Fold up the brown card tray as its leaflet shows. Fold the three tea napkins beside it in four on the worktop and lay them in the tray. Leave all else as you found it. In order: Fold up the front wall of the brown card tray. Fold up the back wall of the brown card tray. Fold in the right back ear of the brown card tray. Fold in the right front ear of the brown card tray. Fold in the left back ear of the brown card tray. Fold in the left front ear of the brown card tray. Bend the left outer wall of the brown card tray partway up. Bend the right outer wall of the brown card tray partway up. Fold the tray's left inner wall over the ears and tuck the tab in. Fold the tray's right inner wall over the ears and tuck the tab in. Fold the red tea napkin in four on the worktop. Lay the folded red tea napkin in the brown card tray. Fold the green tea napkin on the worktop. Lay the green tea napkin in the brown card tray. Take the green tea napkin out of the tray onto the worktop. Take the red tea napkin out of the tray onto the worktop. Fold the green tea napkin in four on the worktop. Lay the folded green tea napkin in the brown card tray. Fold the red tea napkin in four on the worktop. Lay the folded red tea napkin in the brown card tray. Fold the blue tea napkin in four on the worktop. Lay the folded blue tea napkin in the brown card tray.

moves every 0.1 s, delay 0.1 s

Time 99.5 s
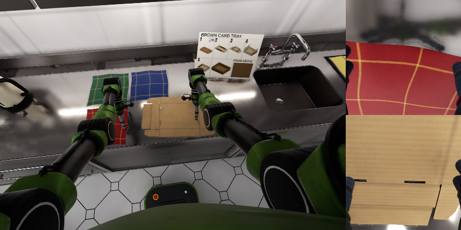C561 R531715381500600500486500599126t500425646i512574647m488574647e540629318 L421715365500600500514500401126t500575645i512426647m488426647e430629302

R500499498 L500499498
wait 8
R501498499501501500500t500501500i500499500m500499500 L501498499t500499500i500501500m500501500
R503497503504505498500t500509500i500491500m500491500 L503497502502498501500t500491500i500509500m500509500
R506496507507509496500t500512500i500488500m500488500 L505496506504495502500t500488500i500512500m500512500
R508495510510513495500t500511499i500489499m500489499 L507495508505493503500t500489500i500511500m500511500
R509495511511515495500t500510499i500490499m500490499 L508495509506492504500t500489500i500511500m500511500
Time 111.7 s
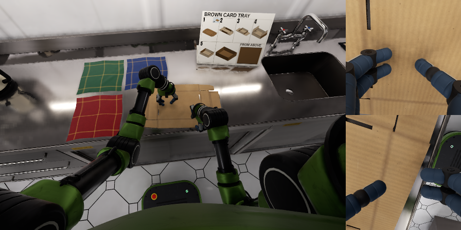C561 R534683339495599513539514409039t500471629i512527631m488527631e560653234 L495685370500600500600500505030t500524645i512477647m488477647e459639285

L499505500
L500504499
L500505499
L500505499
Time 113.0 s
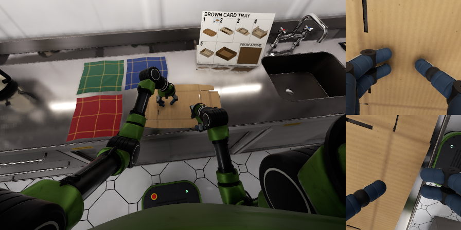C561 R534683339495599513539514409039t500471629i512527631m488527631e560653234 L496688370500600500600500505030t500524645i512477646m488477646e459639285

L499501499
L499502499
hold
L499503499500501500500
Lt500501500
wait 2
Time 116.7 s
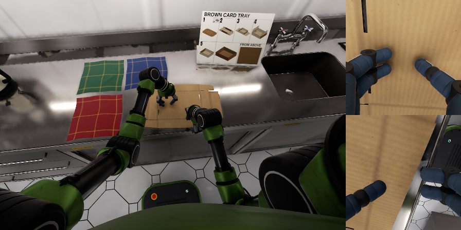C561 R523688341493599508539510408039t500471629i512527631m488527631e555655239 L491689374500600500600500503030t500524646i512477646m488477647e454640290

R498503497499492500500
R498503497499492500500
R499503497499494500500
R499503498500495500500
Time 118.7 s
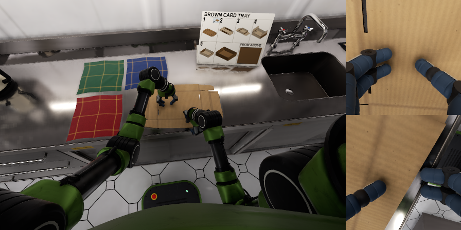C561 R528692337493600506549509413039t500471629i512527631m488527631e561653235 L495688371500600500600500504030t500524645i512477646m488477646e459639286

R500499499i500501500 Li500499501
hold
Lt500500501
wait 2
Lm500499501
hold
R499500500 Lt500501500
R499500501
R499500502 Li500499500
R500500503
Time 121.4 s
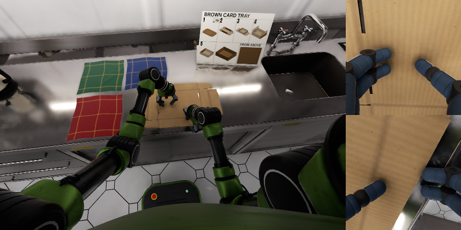C561 R528692341493600506549509413040t500471629i512529631m488527631e560654239 L495688371500600501600500504030t500524645i512476647m488477647e459638286

R499501500i500494499
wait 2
L500505498
L500506498i500502499
Lm500501500
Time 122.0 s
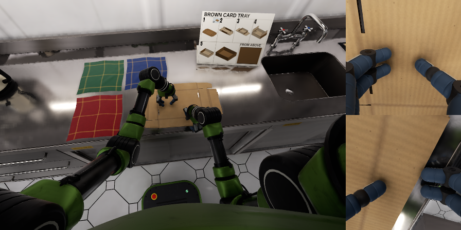C561 R528692341493600506549509413040t500471629i512528631m488527631e560654239 L495688371500600501600500504030t500524645i512477647m488476647e459638286

L500507498
Ri500495499 Li500500501
Li500499501
L499507498
Lt500502501
Ri500495499 Lm500502501
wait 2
R499500501
R499500502i500496499 Lt500502501i500498501
Li500498500
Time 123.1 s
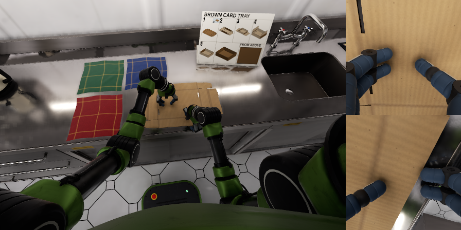C561 R528692341493600506549509413039t500471629i512528631m488527631e560654240 L495688371500600501600500504030t500524645i512478647m488477647e459638287

R499499502
R499498502 Lm500502500
hold
R499497501i500495498 Li500501500
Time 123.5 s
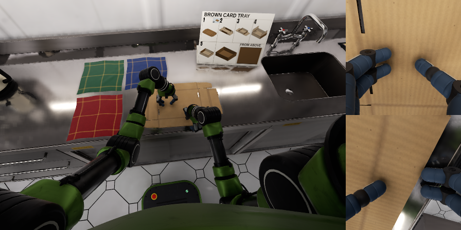C561 R528692341493600506549509413040t500471629i512529631m488527631e560654240 L495688372500600501600500504030t500524646i512476647m488477647e459638287

R500497501
R500496501
R500496501
R499495501
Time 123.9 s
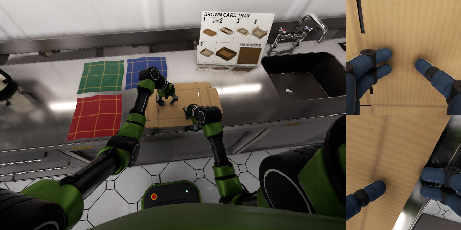C561 R528691341493600506549509413040t500471629i512529631m488527631e560654240 L495688371500600501600500504030t500524646i512477647m488477646e459638286

Ri500494497
R499495501 Lt500502500
Ri500495498
R500496500i500502501
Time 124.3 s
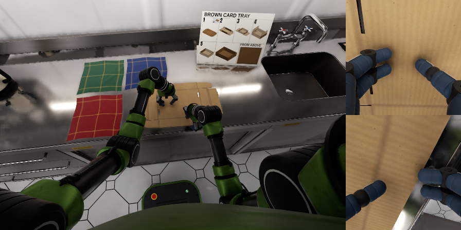C561 R527690342493600506549509413037t500471629i512524629m488527631e559654241 L495688371500600501600500504030t500524645i512477646m488477646e459638286

Ri500504502 Lm500501501
R500497500i500504502
hold
Lt500501501
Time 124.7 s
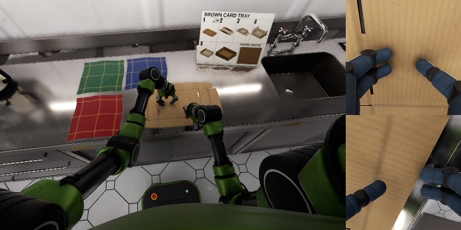C561 R528689342493600506549509413039t500471629i512527631m488527631e559654241 L495688371500600501600500504030t500525645i512477646m488478646e459638286

hold
Li500500501m500500501
hold
R500500499
R501499496502500501500 Lt500501501
R502498492504501502500 L500508497
R504497488507501504500
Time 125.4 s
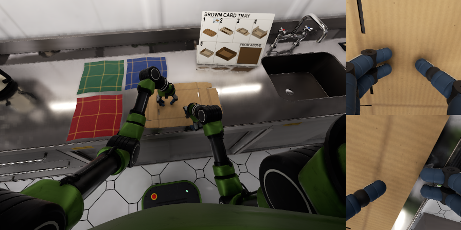C561 R528689341492599507549510413039t500471629i512527631m488527631e559654241 L495688371500600501600500504030t500524646i512477647m488477647e459638286

R505497486509501505500 L500507497m500500501
R506497485511501506500
R506497485512501506500
R506498485513502507500
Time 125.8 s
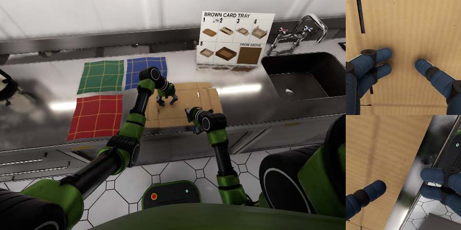C561 R529688338487598517547521414039t500471629i512527631m488527631e561653232 L495688371500600501600500504030t500524646i512477647m488477647e459638286

R506499485514502507500
R505501486514502508500
R505504488514502507500 Li500500499
R504506490513502507500 Lm500499500
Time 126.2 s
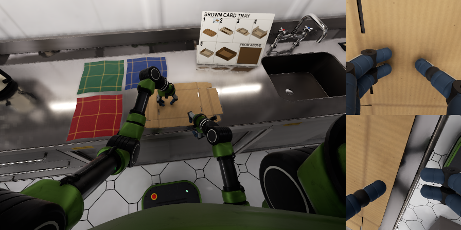C561 R531688334480593531544537418039t500471629i512528631m488527631e562649218 L495688371500600501600500504030t500524646i512477647m488477647e459638286

R504509493511502506500
R503513495510501505500
R503516497508501504500
R502514498506501503500
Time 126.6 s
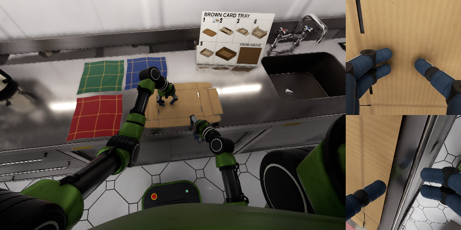C561 R531691332475587542540549422039t500471629i512528631m488527631e561645210 L496688371500600501600500504029t500523646i512477646m488477646e459638287

L499508497
hold
Lt500503500
Li500500501m500500501
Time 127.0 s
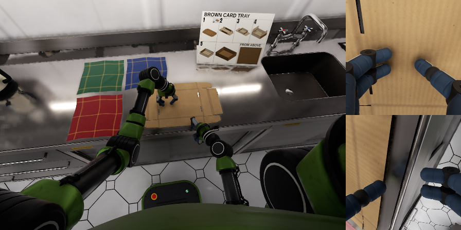C561 R532694332473585546538553424039t500471629i512528631m488527631e561644208 L496688372501600501600499504029t500523646i512477646m488477646e459638287

hold
Lm500500501
L500507495t500502501
L501507494
L501506491
L501507489i500499500
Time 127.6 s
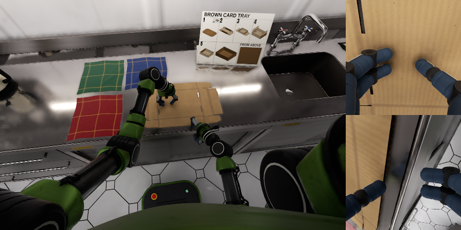C561 R532694332473585545538553424039t500471629i512528631m488527631e561644208 L495688371500600501600500504030t500524645i512478646m488477646e459638286

L501507486
L501507485m500499501
L501507483i500498500
L501507482i500498501
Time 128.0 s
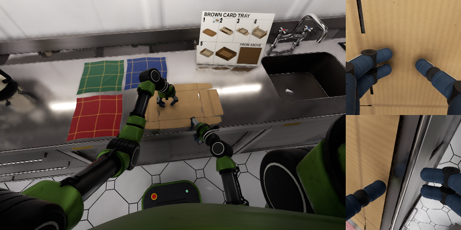C561 R532694331473585545538553424039t500471629i512528631m488527631e561644207 L496688369500600501600500504030t500525645i512478646m488478646e459640284

L501507482
L501507482t500501502
L501507482m500498502
L501507483t500501501
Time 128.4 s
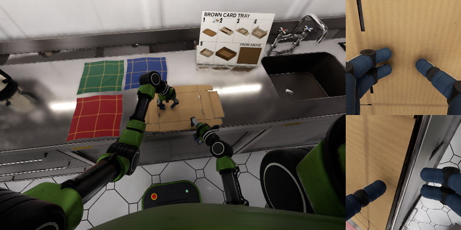C561 R532694331473585545538553424039t500471629i512528631m488527631e561644207 L497688365500600501600500504030t500525646i512477647m488478646e459642280

L501507484m500498501
L501507486
L501507488i500501500
L500507489
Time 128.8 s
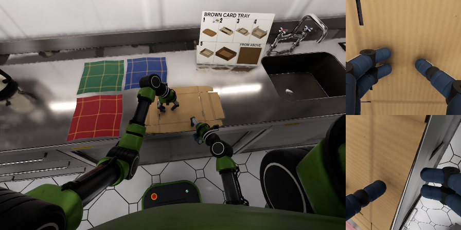C561 R532694332473585545538553424039t500471629i512528631m488527631e561644207 L497688361500600501600500504030t500524646i512476647m488478647e458644277

Lt500501500
Lm500497501
hold
Li500501500
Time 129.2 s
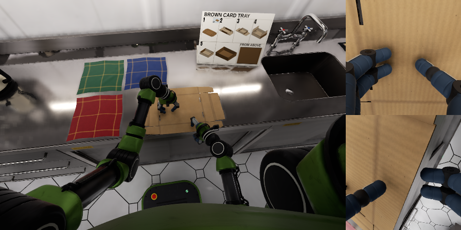C561 R532694332473585545538553424039t500471629i512528631m488527631e561644207 L497688359500600501600500504030t500524646i512476647m488478647e458645275

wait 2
L500506495
L500506494i500502499m500496500
L500506493
L500506492m500496501
L500505491i500500501
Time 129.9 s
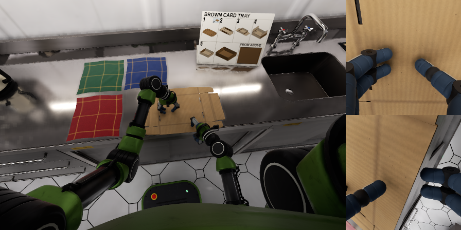C561 R532694331473585545538553424039t500471629i512528631m488527631e561644207 L498688359500600501600500504029t500524645i512478646m488476646e458645275

L500505490
L500505490i500499500
L500506490i500499500
L500506490m500498501
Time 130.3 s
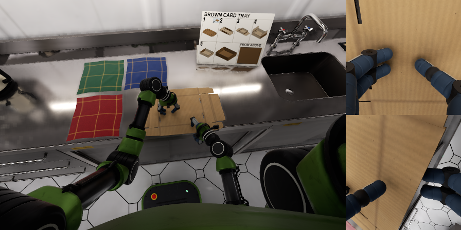C561 R532694331473585545538553424039t500471629i512528631m488527631e561644207 L498688357500600501600500504029t500524645i512478646m488476646e458646273

L500506490
L500506490
L500505491
Lt500502500
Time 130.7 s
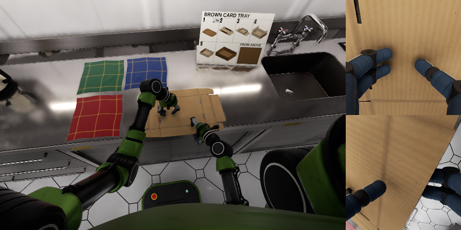C561 R532694332473585545538553424039t500471629i512528631m488527631e561644207 L498688355500600501600500504030t500524645i512477646m488476646e458646272

Lt500502501
Lm500499502
Lt500502501
hold
Lm500499501
hold
hold
L499507496
hold
L499508496t500502500
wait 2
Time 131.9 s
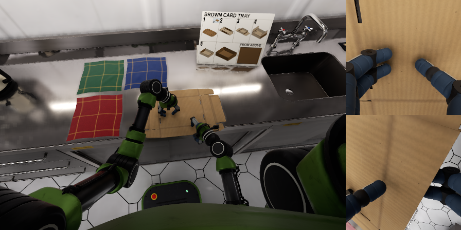C561 R532694332473585545538553424039t500471629i512528631m488527631e561644207 L498688354500600501600500504030t500524645i512477646m488477647e458647271

hold
R498498499500500499500
R496497498499499499500 L500508496
R496495498497499498500
R497493498496499498500
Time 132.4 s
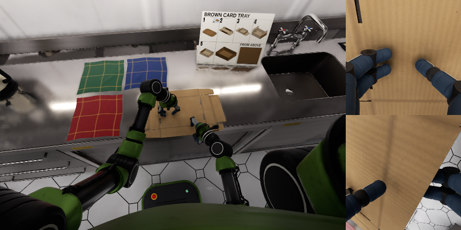C561 R531693331474585545539552424039t500471629i512528631m488527631e561644207 L498688354500600501600500504030t500524645i512477646m488477646e458647271

R499492499495500497500 Lt500502501
R499492499495500497500
R500491500494500497500
R500491500494500497500m500500499 Lt500502501
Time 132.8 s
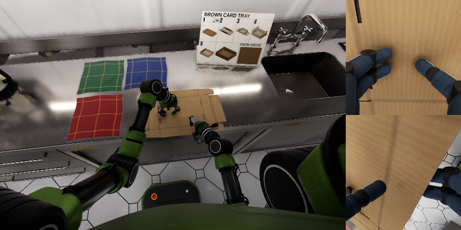C561 R531691331476588540540547422040t500471629i512529632m488528631e562645209 L498688354500600501600500504030t500524645i512477646m488477646e458647271

R500490501494501497500i500499498
R500490501495501497500i500498498m500499499
R500490502495500497500m500498499
R500490502494500497500i500496497 Lt500502502m500500501
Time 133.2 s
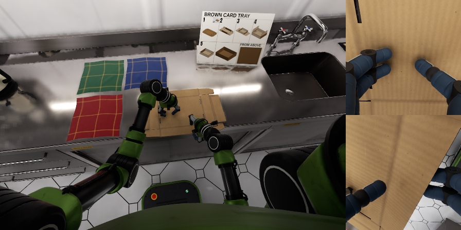C561 R531689331479591535541541419042t500471629i512531632m488530631e563646212 L498688354500600501600500504030t500524645i512477646m488476647e458647271

R500490503494500497500
R500490504494500497500m500497498
R500490504494500497500i500494496 L498509496
R500490505494500497500m500496498 L498508496m500501500
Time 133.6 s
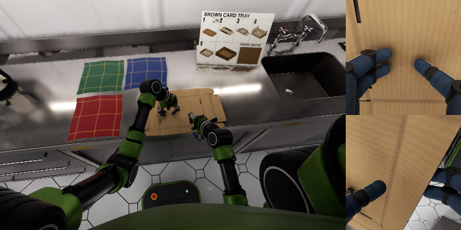C561 R531687332481594530542535417042t500471629i512531632m488529631e563648216 L498687354501600501600499504029t500523646i512477646m488476647e458647271

R500490505494500497500i500493496 Lt500504501
R500491505494500497500i500493496m500497499 Lm500501500
R499492506494500497500 Lm500501500
R499492506495500496500m500498500 Lm500501500
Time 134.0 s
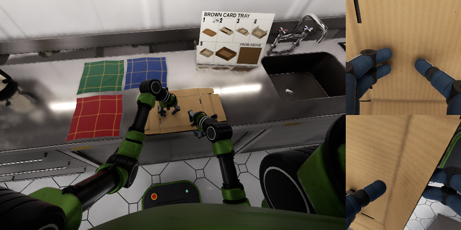C561 R525686337484596524543529414041t500471629i512530631m488528630e556651224 L493688358501600501600499503030t500524645i512477646m488477647e452648275

R499494505496500497500i500492495 Lm500501500
hold
R499497501
R499497500i500492495m500500501
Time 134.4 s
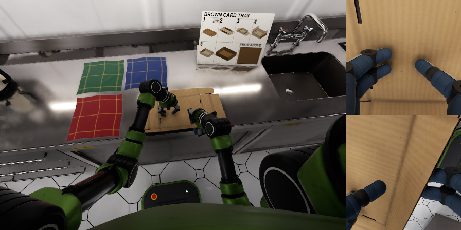C561 R525685339486597520543525413040t500471629i512530631m488526630e556652228 L493688358501600501600499504030t500524645i512477646m488477647e452648275

Ri500491495m500501500
Rm500502500
Rm500501500
hold
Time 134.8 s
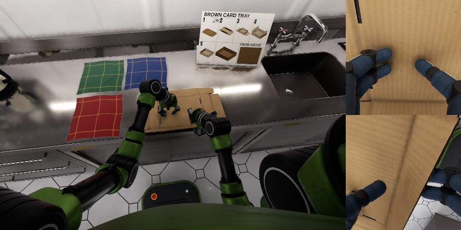C561 R525685339486597520543524413040t500471629i512529630m488528630e556652229 L493688358501600501600499504030t500524645i512477646m488477647e452648275

R499499498
R499500496i500490495
R499503493
R500505492i500491496 Lm500501500
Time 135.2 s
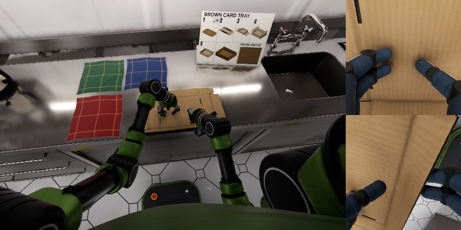C561 R525685338486597520543524413040t500471629i512528630m488528630e556652228 L493689358501600501600499504030t500524645i512477646m488477647e452648275

R500507492 L499508496499500501500
R500508493i500493497
R500509494
R500510494i500495498
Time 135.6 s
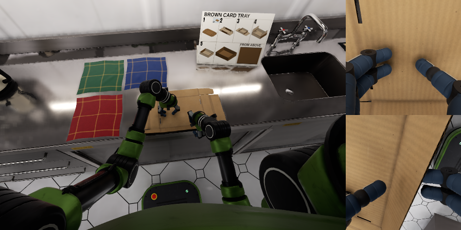C561 R531686333486597520544524413038t500471629i512525629m488528630e562650223 L498688354501600501600499504030t500525646i512477646m488478646e458647271

R500510495i500497499 Lt500502501
R499509496 L499508496
Ri500499500 Lm500500501
hold
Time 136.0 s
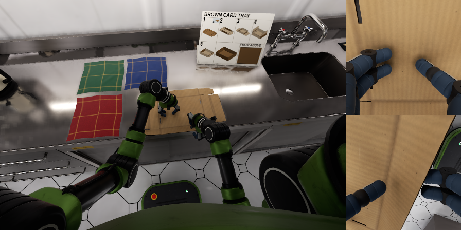C561 R531689331486597520544524413038t500471629i512524628m488528630e563650221 L498688354501600501600499504030t500525646i512477646m488478646e458647271

R500501499i500500501 Lt500501501
Ri500501501 Lm500499501
Ri500501501
Ri500502501
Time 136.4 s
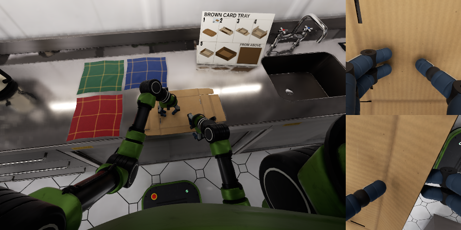C561 R531690331486597520544524413038t500471629i512525630m488528630e563650221 L498688354501600501600499504030t500525646i512477646m488477646e458647271

hold
Ri500502500 Lt500501500
Ri500501500
Ri500501500 L499507496t500508500i500493500m500492500
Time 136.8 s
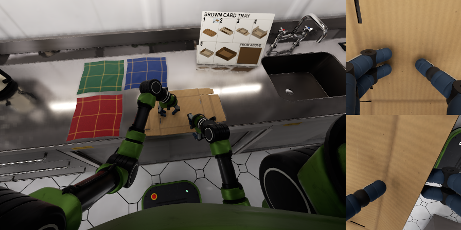C561 R531690331486597520544524413039t500471629i512527631m488528630e563650221 L498688354501600501600499504030t500525646i512477646m488477646e458647271

L499503496499500501500t500518500i500483500m500481500
L499499496499499501500t500530499i500471499m500469499
L499495497499498501500t500540497i500461498m500459497
L499493498499497501500t500543493i500457494m500455493
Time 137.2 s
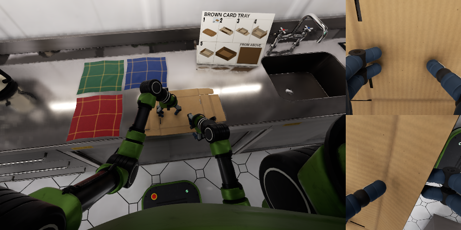C561 R531690331486597520544524413040t500471629i512528631m488528630e563650221 L498688354500600500600500505071t500546645i512458646m488457646e458647271

L500492499500496501500t500524499i500467496m500474498
L500493500500495500500t500507502i500491501m500491502
L501495501500493500500t500499504i500500504m500500504
L502496503500490500500m500502503
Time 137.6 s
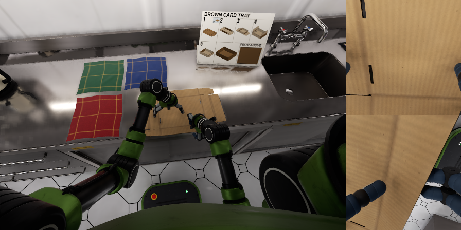C561 R531690331486597520544524413040t500471629i512528631m488528630e563650220 L498686353499600499600501509126t500576644i512424644m488424644e458647270

L504497505500487500500i500502502
L506497507500485500500m500502501
L507498509500483500500
L507498510500482500500
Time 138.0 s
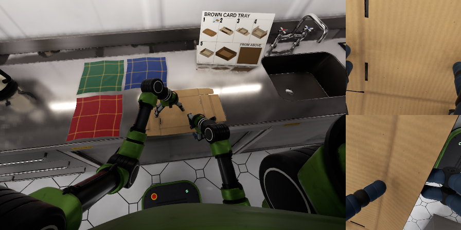C561 R531690331486597520544524413040t500471629i512528631m488528630e563650220 L499685355499600499597501523126t500576646i512426647m488426646e459647271

L507498510500481500500
L507498510501480500500
L508498510501480500500
L508498510501481500500
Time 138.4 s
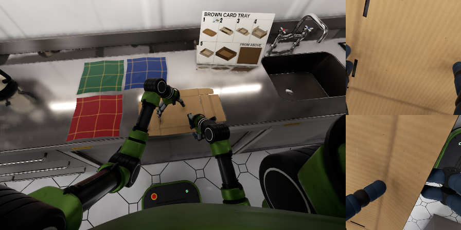C561 R525691334486597520543524413040t500471629i512528631m488528630e557651224 L497686362499600499591501541126t500575646i512426647m488426647e454647275

L507499509500482500500
L506499508500484500500
L505499507500485500500
L505500505501487500500
